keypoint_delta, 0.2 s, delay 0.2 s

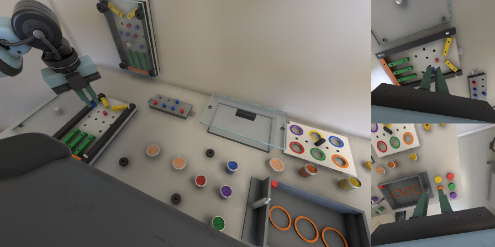R 428 247 -11, 0 100 0, 91 0 -40, 26. L -287 332 333, 0 100 1, 80 -1 60, 11. Base. Camera 429, 0 80 60, 100 0 0

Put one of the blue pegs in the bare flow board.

R500500500 L480545491494499497501499502 B500500500
